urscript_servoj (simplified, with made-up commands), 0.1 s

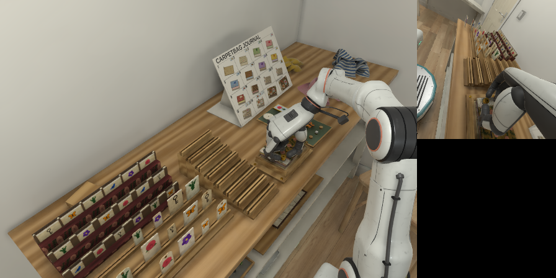R joints 50 14 99 6 97 -147, 448 -274 864, 0 0 -100, 54 84 0, 8, tips 24 45 154, 25 89 157, 9 61 105, -14 57 93, -30 55 84. Torso joints 326. Base. Camera 92 474 1634, 52 -56 -65, -75 -66 -3
servoj([0.8735, 0.2450, 1.7264, 0.1038, 1.7014, -2.5660])
rq_move(240)
set_thumb([0.024, 0.045, 0.154])
set_index([0.025, 0.089, 0.157])
set_middle([0.009, 0.061, 0.105])
set_ring([-0.014, 0.057, 0.093])
set_little([-0.030, 0.055, 0.084])
set_torso([0.326])
set_base([0.000, 0.000, 0.0000])

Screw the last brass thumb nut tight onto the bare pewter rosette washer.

servoj([0.8731, 0.2489, 1.7207, 0.0978, 1.7108, -2.5658])
set_index([0.024, 0.089, 0.156])
